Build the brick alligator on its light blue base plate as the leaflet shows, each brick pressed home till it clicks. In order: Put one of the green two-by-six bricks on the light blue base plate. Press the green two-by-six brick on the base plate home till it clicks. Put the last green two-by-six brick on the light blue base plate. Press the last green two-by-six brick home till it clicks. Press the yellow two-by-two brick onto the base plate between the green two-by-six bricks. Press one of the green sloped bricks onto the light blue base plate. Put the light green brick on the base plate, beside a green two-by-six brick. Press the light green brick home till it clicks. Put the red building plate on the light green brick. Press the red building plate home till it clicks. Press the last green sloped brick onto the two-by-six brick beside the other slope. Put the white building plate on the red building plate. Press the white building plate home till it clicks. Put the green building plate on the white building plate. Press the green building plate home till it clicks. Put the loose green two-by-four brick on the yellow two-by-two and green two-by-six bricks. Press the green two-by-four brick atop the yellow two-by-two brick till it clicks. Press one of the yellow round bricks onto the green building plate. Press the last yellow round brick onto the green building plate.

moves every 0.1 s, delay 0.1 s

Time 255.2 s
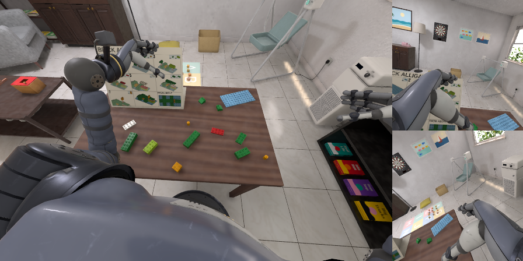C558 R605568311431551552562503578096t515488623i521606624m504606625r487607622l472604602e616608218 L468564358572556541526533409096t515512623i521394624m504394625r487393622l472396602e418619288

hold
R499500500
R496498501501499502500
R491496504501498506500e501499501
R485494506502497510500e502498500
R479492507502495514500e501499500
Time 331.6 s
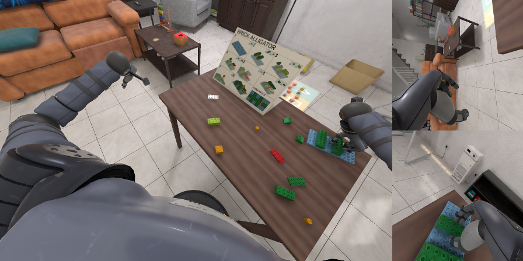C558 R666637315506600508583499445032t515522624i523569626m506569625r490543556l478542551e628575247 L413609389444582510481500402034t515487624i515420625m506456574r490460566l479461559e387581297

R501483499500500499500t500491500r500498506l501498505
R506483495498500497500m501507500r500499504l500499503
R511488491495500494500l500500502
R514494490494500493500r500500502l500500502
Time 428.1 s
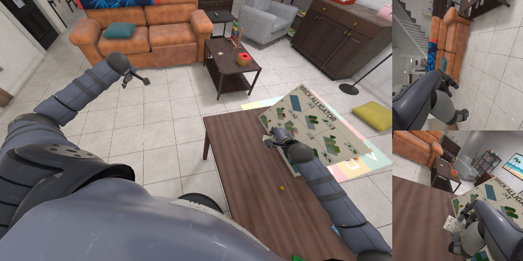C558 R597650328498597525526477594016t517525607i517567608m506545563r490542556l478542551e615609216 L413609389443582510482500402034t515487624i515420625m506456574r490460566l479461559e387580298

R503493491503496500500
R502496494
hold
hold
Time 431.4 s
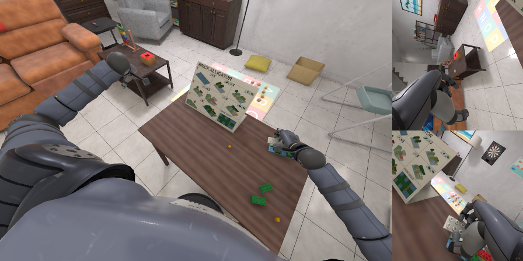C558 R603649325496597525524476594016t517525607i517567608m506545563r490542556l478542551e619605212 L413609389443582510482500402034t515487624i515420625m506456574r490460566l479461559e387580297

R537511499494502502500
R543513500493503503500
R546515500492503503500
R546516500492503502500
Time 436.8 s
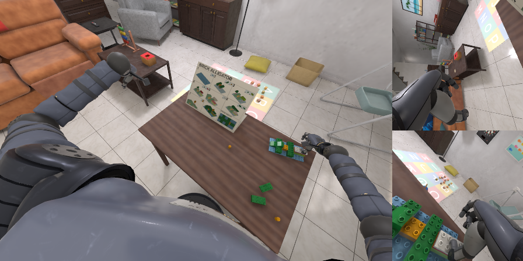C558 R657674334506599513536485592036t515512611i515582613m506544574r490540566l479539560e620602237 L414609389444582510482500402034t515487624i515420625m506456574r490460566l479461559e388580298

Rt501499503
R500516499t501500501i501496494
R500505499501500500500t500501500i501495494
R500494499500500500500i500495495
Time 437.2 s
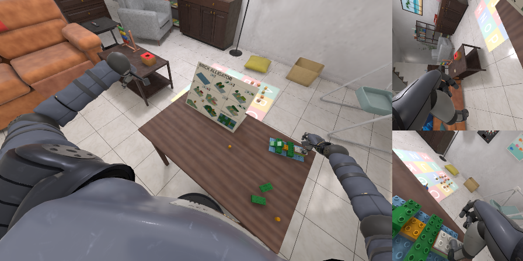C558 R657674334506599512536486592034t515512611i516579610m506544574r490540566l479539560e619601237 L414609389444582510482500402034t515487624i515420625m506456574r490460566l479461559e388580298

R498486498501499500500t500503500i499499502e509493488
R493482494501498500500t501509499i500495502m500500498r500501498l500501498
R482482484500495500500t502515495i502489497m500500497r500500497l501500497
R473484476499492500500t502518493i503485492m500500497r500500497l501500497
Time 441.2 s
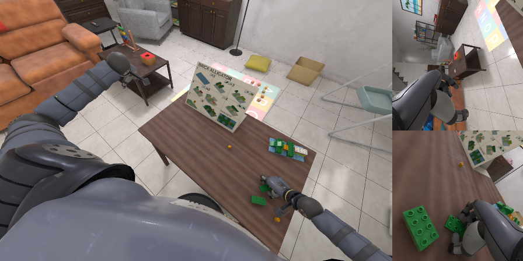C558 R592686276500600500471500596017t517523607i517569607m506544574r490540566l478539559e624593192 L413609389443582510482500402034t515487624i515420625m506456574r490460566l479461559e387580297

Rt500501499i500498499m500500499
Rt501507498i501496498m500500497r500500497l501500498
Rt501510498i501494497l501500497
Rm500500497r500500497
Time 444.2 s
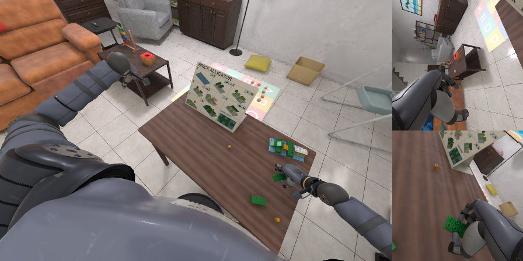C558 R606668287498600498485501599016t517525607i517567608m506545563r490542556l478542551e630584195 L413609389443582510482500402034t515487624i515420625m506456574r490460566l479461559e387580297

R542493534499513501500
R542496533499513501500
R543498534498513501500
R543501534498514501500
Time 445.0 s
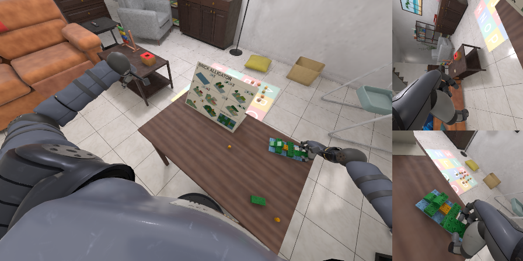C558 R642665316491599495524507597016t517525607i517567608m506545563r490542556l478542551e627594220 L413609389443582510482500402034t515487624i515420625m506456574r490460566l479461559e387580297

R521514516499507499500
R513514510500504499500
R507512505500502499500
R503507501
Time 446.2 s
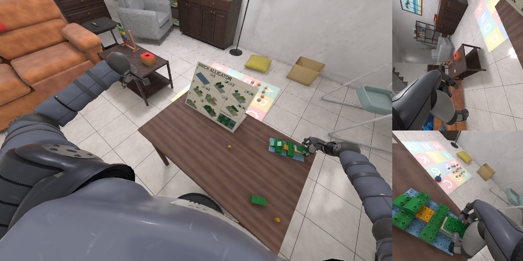C558 R652673325489599495536508593016t517525607i517567608m506545563r490543556l478542551e621598235 L413609389443582510482500402034t515487624i515420625m506456574r490460566l479461559e387580297

R500502500
R500503500
R500504500
R501503501
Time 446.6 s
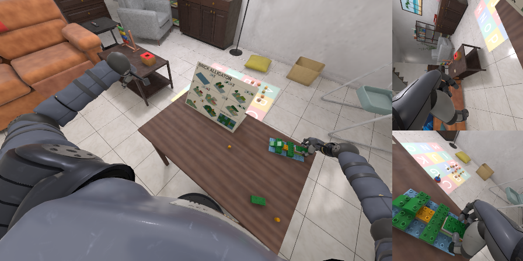C558 R652674325489599496537507593016t517525607i517567608m506545563r490543556l478542551e621599235 L413609389443582510482500402034t515487624i515420625m506456574r490460566l479461559e387580297

R501502501
R500502500
R499503498
hold
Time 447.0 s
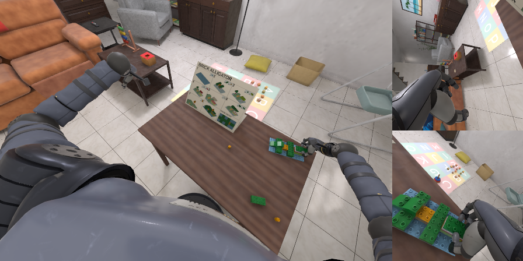C558 R653675325489599497537507593016t516525607i517567608m506545563r490543556l478542551e621599235 L413609389443582510482500402034t515487624i515420625m506456574r490460566l479461559e387580298

hold
R500502499t499504498i501494498
R500501500500500500500t500501499i501498499
Rt500499500i500501500
R500499500t500498500i500502500
R500495500t499496500i499504500e505495498
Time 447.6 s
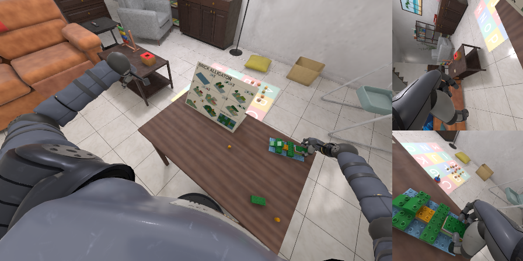C558 R652675325489599497537507593017t517525607i517568608m506545563r490543556l478542551e620599235 L413609389443582510482500402034t515487624i515420625m506456574r490460566l479461559e387580297

R501490501501500499500t499495500i499505500
R503487507505499496500t498489504i498512504m500499505r500498504l500498504
R504488514509499492500t498491505i498511506m500498507r500499503l500499503
R506491517511499489500t499493504m500498508r500498507l501498506
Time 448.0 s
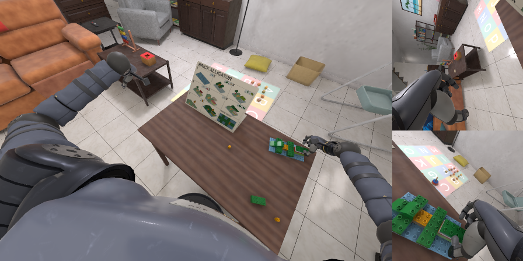C558 R654670329496600504536498593032t515514610i515579612m506543567r490541558l478540553e622597233 L413609389443582510482500402034t515487624i515420625m506456574r490460566l479461559e387580298

R506494515511499490500t500497503m500500506r500499504l501500503
R503497509507500494500t500499501m500501504l500500503
R501499503503500498500r500500502l500500502
Rr500500502
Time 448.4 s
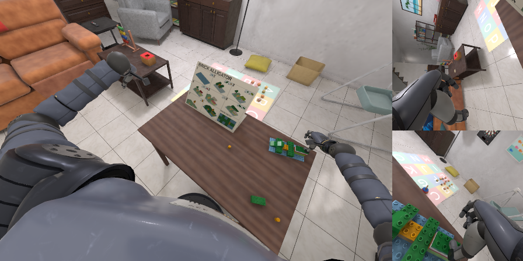C558 R656668333505599514535485593036t515511612i515582614m506543573r490540562l478540557e621599232 L413609389443582510482500402034t515487624i515420625m506456574r490460566l479461559e387580297

Rm500500501r500500502
R500500500r500500502l500500501
Rr500500502
R500501500
R499504500l501499501
R499507500
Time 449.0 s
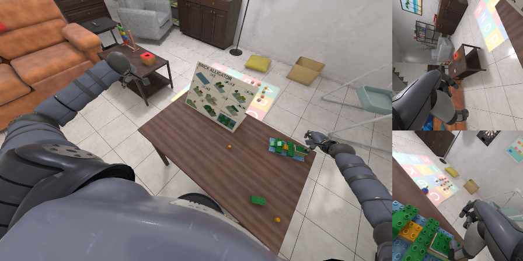C558 R656668333505599515534484593036t514512612i515582614m506544574r490540566l478540559e621599232 L413609389443582510482500402034t515487624i515420625m506456574r490460566l479461559e387580297

R499507500
R500508500
R500511500500500499500t501499501
R500515499t501499501
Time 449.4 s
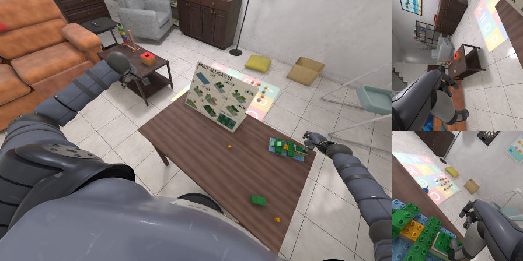C558 R655671334505599515534484593036t514512612i515582614m506544574r490540566l479539560e620600234 L413609389443582510482500402034t515487624i515420625m506456574r490460566l479461559e387580298

R501520500
R501521500
Rt501499502
hold
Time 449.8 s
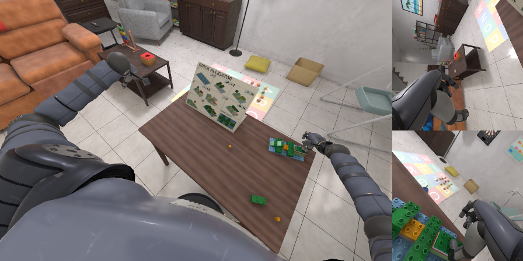C558 R657672335506599514534485593036t514512611i515582614m506544574r490540566l479539560e621600237 L414609389444582510482500402034t515487624i515420625m506456574r490460566l479461559e388580299

hold
R500505499501500500500t501498503
R500494500t502498504
R501487501t502497503
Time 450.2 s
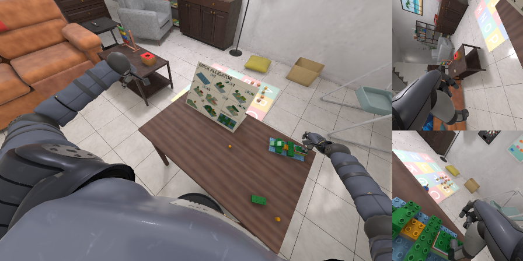C558 R656672334506599513535486593035t514513612i515582614m506544574r490540566l479539560e621600236 L414609389444582510482500402034t515487624i515420625m506456574r490460566l479461559e388580298

R500483499
R499476498t500501499
R499472500500500500500t499501498
R501476501t499501498
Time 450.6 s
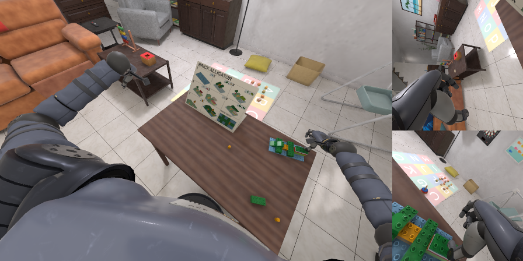C558 R656663334506599514534485593037t516510614i515582614m506544574r490540566l479539560e623597231 L413609389443582510482500402034t515487624i515420625m506456574r490460566l479461559e387580298

R501485501
R500493500
hold
hold
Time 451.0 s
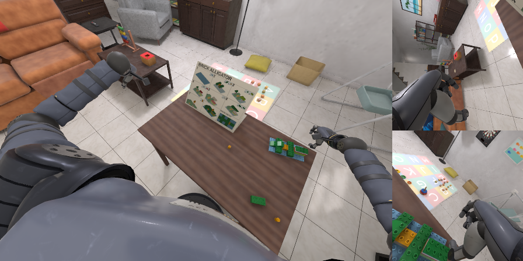C558 R655657334506599514535485593037t515511612i515582614m506544574r490540566l479539560e624596229 L413609389443582510482500402034t515487624i515420625m506456574r490460566l479461559e387580297

R500500500
hold
Rt500498503i500503504
Rt503492508i499511509
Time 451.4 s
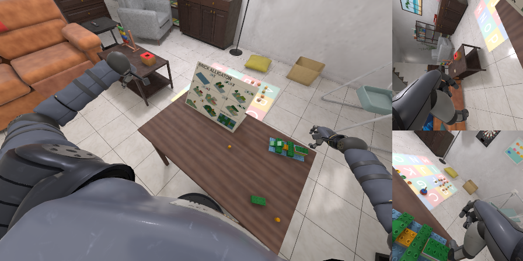C558 R655657334506599514535485593037t515511613i515583615m506544574r490540566l479539560e624596229 L413609389443582510482500402034t515487624i515420625m506456574r490460566l479461559e387580297

Rt500484511i500518510
Rt495481507i501518506
Rt498485503i501509502
Rt501493500i501504500
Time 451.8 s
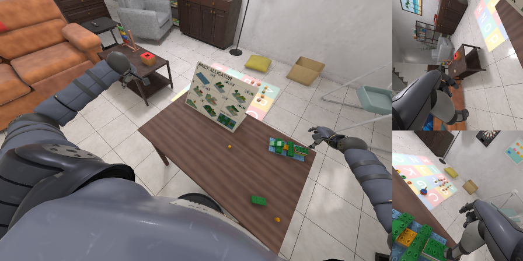C558 R656657334506599514535485593065t513493624i515603624m506544574r490540566l479539560e624596230 L413609389443582510482500402034t515487624i515420625m506456574r490460566l479461559e387580297

Rt502497500
hold
Ri500501500
R499499499t500504501i500492501
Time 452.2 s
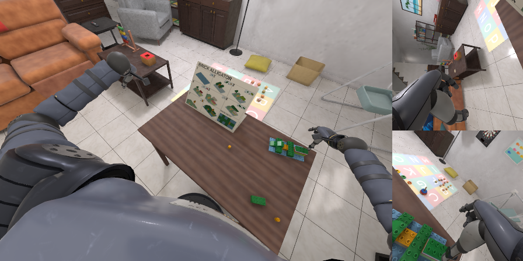C558 R655657334506599514535485593071t515488623i515605624m506544574r490540566l479539560e624596230 L413609389443582510482500402034t515487624i515420625m506456574r490460566l479461559e387580297

R496496496500500501500t500513501i500489501
R491492490500499502500t500514501i500488501
R481492481500498504500t500512501i500493499
R471494472500498506500i500491499
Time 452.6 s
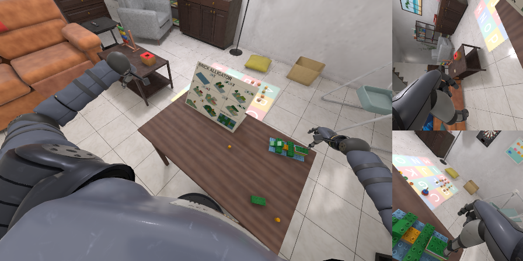C558 R652655331504599514534486593052t515501626i515592626m506544574r490540566l479539560e625595226 L413609388443582510482500402034t515487624i515420625m506456574r490460566l479461559e387580297

R465497466500498507500t500504499i500491500e509488461
R462498463500497508500t500508499i500495500
R461501463500497508500t500501500i500496500
R461503463500497508500t501512500i501486499m500500498r500500498l500500498
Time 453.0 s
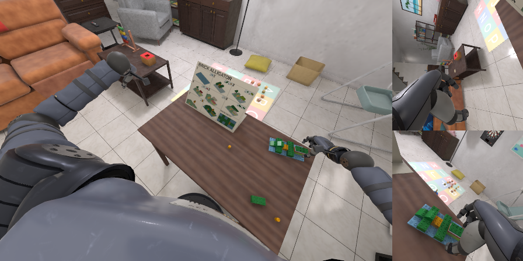C558 R637653316493599514532489594040t515508625i515583625m506544574r490540566l479539560e629590211 L413609389443582510482500402034t515487624i515420625m506456574r490460566l479461559e387580298

R461504463500497508500t500503500i500499500m500500501r499500500l500501500
R461504463500497508500t500510499i500492499m500500499r500500499l500500499
R462505463499497508500t499498499i499507500m500500501r500500501l500500501
R462507463499497508500
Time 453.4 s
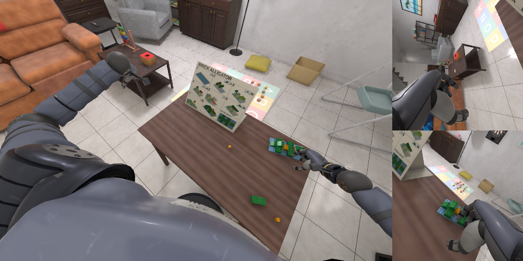C558 R619655300481597513529492595029t515516624i515576625m506544574r490540565l479539559e630584196 L413609389443582510482500402034t515487624i515420625m506456574r490460566l479461559e387580298

R462508464500497508500
R462509464500498508500
R462511464500498508500
R462512464500497508500
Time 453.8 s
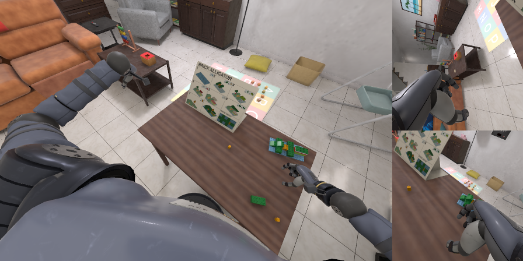C558 R600659282468594512526496596036t515512624i515582625m506544574r490540566l479539560e629577184 L413609389443582510482500402034t515487624i515420625m506456574r490460566l479461559e387580297

R462514464500497508500
R463517465499497508500
R467521468499497507500
R472523473500498506500
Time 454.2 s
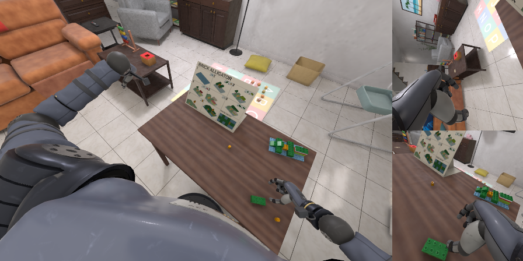C558 R585665268459590510522499597036t515512624i515582625m506544574r490540566l479539560e625578178 L413609389443582510482500402034t515487624i515420625m506456574r490460566l479461559e387580298

R481522482
R490518491500499502500
R497510497
hold
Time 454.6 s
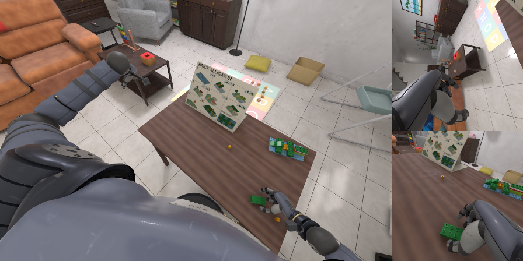C558 R578673261454588510521500598036t515512624i515582625m506544574r490540566l479539560e620584173 L413609389443582510482500402034t515487624i515420625m506456574r490460566l479461559e387580298

hold
hold
R499505499t500506500i500496500
R499510500i500495500
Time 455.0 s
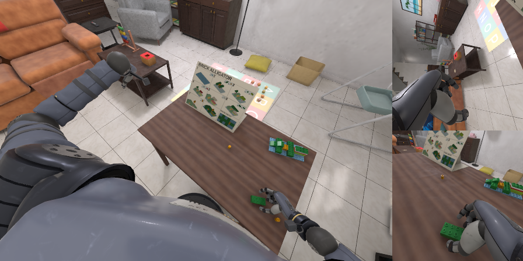C558 R578675261454588510520500598035t515513624i515581625m506544574r490540566l479539560e620585174 L413609389443582510482500402034t515487624i515420625m506456574r490460566l479461559e387580298

R499511500t500506500i500495500
R500510500t500504500i500495500
R500506500t500503500i500495500
R501503500t500503500i500495500
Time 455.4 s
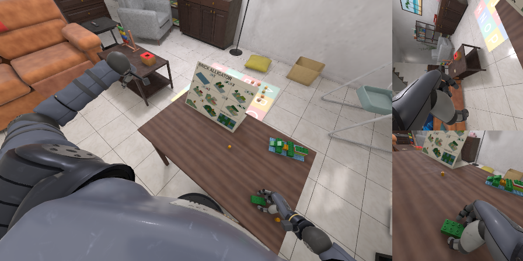C558 R578679261454588510520500598025t515519624i515575625m506544574r490540566l479539560e618588174 L413609389443582510482500402034t515487624i515420625m506456574r490460566l479461559e387580297

Rt500503500i500496500
Rt500503500i500496500
Rt500504500i500496500
Ri500496500
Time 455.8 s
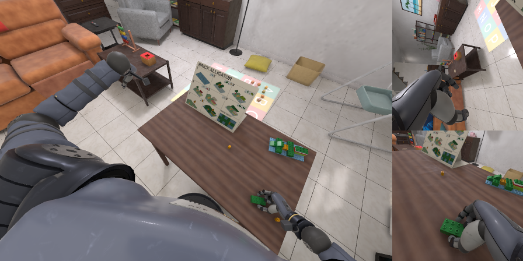C558 R578679261454588510520500598020t515522624i515571625m506543574r490540566l479539560e618588174 L413609389443582510482500402034t515487624i515420625m506456574r490460566l479461559e387580297

Rt500504500i500496500
Rt500504500i500496500
Rt500504499i500495499
Rt501516496i502483495m500500498r500500498l500500498
Rt503527491i505473490m500500497r500500497l501500497
Rt503531489i505470488m500500497
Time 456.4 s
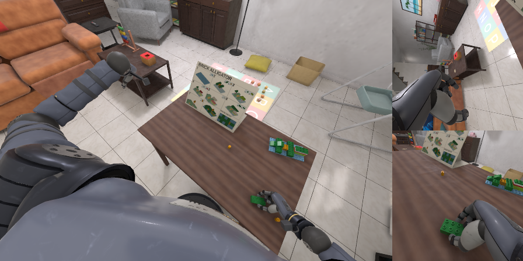C558 R578679261454588510520500598015t515525624i515567625m506543574r490540566l479539559e618588174 L413609389443582510482500402034t515487624i515420625m506456574r490460566l479461559e387580297

R500499500t503531488i504470487m500500497r500500497l501501497
R500494502t505531489i501470487m500500497r500500497
R501487505m500500497l500500498
R503481513m500500497r500500497l500500498
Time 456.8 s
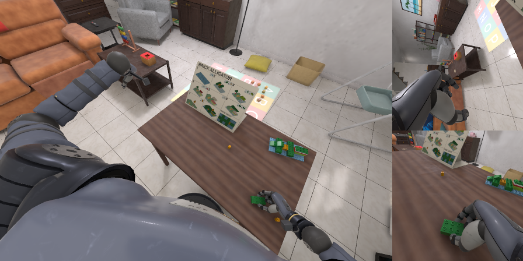C558 R578678262454588510521500598013t513526624i516566625m506544570r490540562l479540555e619587174 L413609389443582510482500402034t515487624i515420625m506456574r490460566l479461559e387580298

R505477523500501499500
R510477535499502499500t504531488m500500497r500501497l500501498
R515479543499502499500
R518482546500502499500m500500497r500501498l500501498
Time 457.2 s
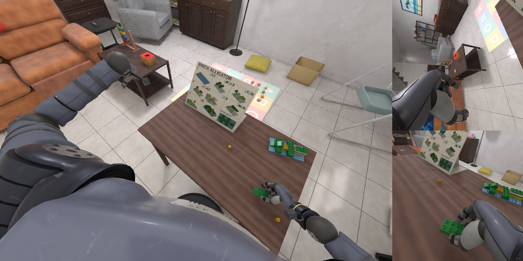C558 R581669271455589510522500598014t515526624i515566625m506544566r490540559l479540553e623585180 L413609389443582510482500402034t515487624i515420625m506456574r490460566l479461559e387580298

R522486546500502499500
R525489545500502499500
R528490544500502499500m500501499r499501499l500501499
R531492542500503499500
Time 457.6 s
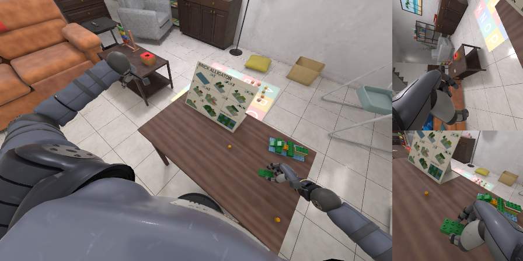C558 R590663291456589511525500597013t516526624i515566625m506544564r490541557l478541551e628587193 L413609389443582510482500402034t515487624i515420625m506456574r490460566l479461559e387580297

R534494541500503499500
R536496539500502499500t503531488r500502499
R538497536500502498500
R540499533500503498500
